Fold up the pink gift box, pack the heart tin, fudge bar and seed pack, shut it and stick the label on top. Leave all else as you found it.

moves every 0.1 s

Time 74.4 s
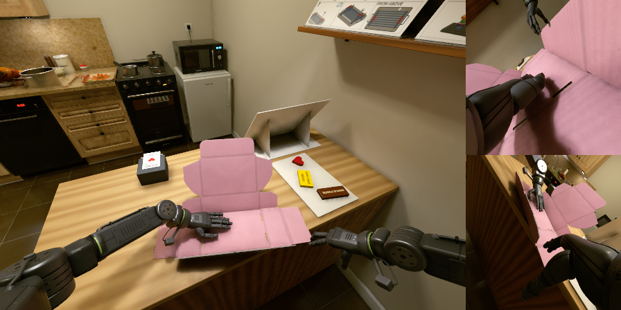C539 R573643309497600503425496566080t515493604i520590604m505590605r492534557l482532555e631559245 L480668338522597504404522484036t548423562i523378579m505370584r487378582l466396571e412601277 E496539

Rt496494498m500499500l501500494 Lm502510511r498495494
R495498510500502500500t498508500i500494501m500494500r500500499l500501497 Lm501512512r496496494
R488496530499505499500t498511501i500489501m500489500 Lm500510510r497497495
R482493548499509499500t499513501i500487501m500488500l500500499 Li500498497m499507508r499500500
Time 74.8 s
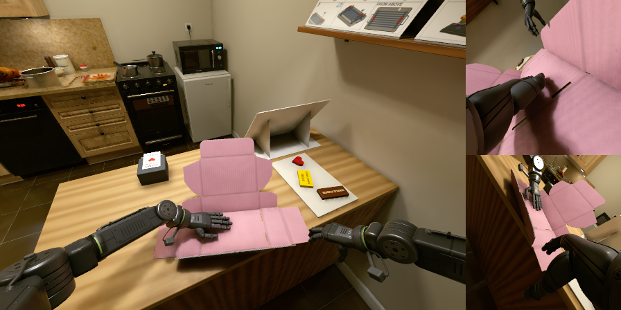C539 R571642315498600502427497568069t513499604i520580605m505582605r492534556l482533550e630563246 L480668337522598504404522485037t548423562i522378580m503369584r484375578l466396571e412601278 E496539

R479491559499511499500t500506500i500490500m500489500 Li500496493r501501501
R478490561500512499500t500505500i500496500m500495500 Lm501508508
R477490561500512499500t500504500 Li501496493m501507508
R477491560500511499500t500515500i500494500m500493500r500500498l500500499 Li501499498m502507508r500497495
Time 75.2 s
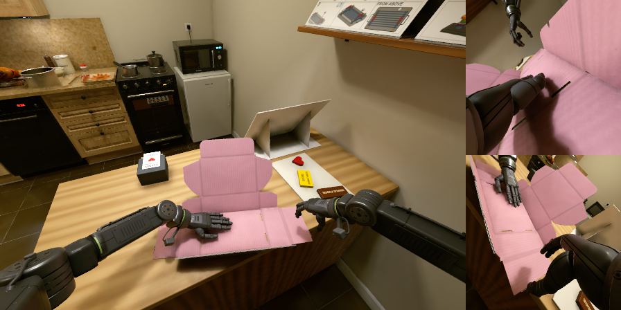C539 R563639336498600500437499578056t513506605i520574606m505574605r492534556l482533550e623584256 L480669337521598504404522485038t548423562i523376576m503369582r485377580l466396571e412600277 E496539

R477491560500511499500t500505500i500498500m500497500r500500499l501500500 Li500501501m502510510r500495493
R477495560500510499500t500498500i501500500m500499500r500499500e460525548 Li500502502m503511512
R479503559500508499500t500493500i500502500m500503500r500500501 Lm503513513
R481515553501505499500m500502500 Li500497495m503514513r500502503
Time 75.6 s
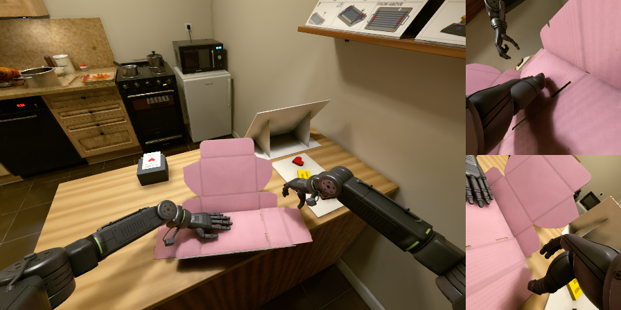C539 R556639357499600499446501584052t513507605i520572606m505572605r492534555l483533550e609594272 L480669337521598504404522485037t548423562i523378580m504369583r485372574l466396571e412601277 E496539

R481528543 Li500496493m503514513r500504506
R481532525 Lr500505506
R481528504502501499500 Li500498497m503511512
R485516484 Li500500501m502510511r500502502
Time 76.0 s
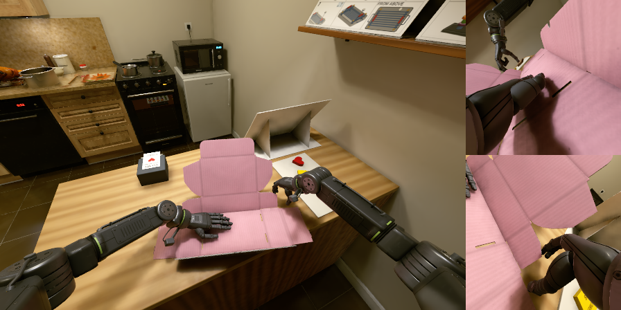C540 R550649364500600499448500585054t513506605i520572606m505573605r492534556l483533550e598600280 L480669337522598504404522485038t548423562i522376577m504369583r485377580l466396571e413600277 E496539

R492501471 Li500501502r500502503
R495491464 Li500502503m501513513r501504505
R492489462502500501500i501500500 Li500503503r501505506
R483492464503501502500 Li500502502m500514514r501506507
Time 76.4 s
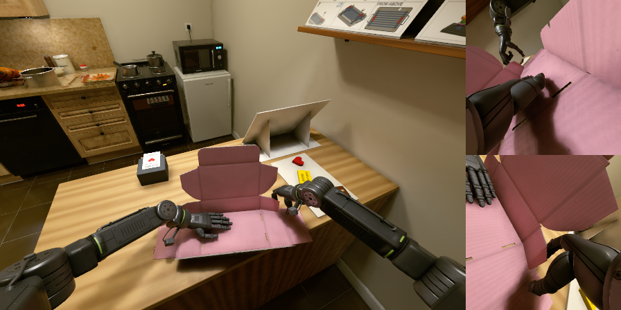C540 R547647353499600502448498586054t513506605i519573605m505573605r492534556l483533550e603601273 L480668337522598504404522485036t548423562i522379580m504370584r485378582l466396571e412601277 E496539

R473495469504503503500 Li500502501r502506507
R466499476504505503500 Li500502502m501514513r502506506
R461503483504507503500 Li500501501m501513512r502502502
R459508491505509503500 Lr502499498
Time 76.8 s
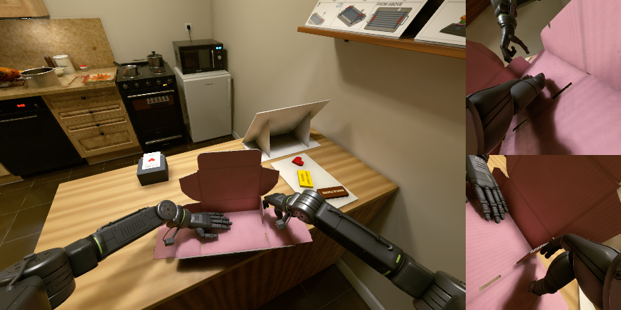C539 R535647345496600507455492589054t513506605i519573605m505573605r492534556l483533550e602606269 L480668337522597504404522485035t548423562i522380581m503371585r485379583l466396571e412601277 E496539

R459512499506511503500 Lm502512511r502498497
R465513505506510502500 Li500500501m502513512r501498497
R475511508505508501500i501501500 Li500502503r500499498
R484509508503505501500 Lm503514513r499501501
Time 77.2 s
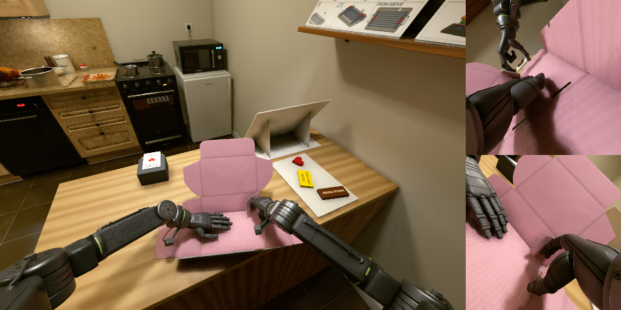C539 R524651347495599514465485593054t513506605i520572605m505573605r492534556l483533550e591614268 L480668337522597504404522485036t548423562i522379581m503370584r486377579l466396571e413601277 E496539

R488508508503504501500i501501499 Li500503504
R491506507502503501500 Li501504504r499501502
hold
R498501502501501500500 Li501501500
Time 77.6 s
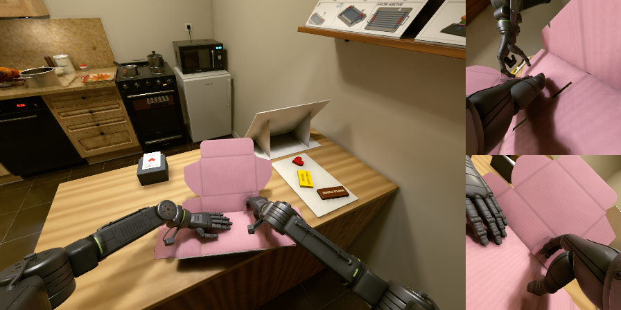C539 R521653349494599516469483593054t513506605i521572605m505573605r492534556l483533550e587617268 L480668337522597504404522485035t548423562i523380582m504370585r485378581l466396571e413601277 E496539

Lm502513512
Ri500502501 Li500502501
R500500499i499502501 Li499502502m502512512r499501502
Li499502503r499502502
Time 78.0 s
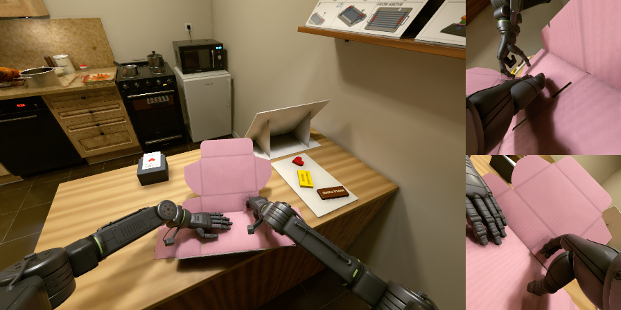C539 R521653349494598517469482593054t513506605i520574605m505573605r492534556l483533550e586617268 L480668337522598504404522485036t548423562i523380581m504370584r485378581l466396571e413601277 E496539

R509494495498497499500 Li498504505m502511511r499503503
R526484488496492498500 Li499505506m502513512r499501500
R544478488493487497500 Li499505506m502513513r500502501
R555479496491483496500 Lm502514513r500502502
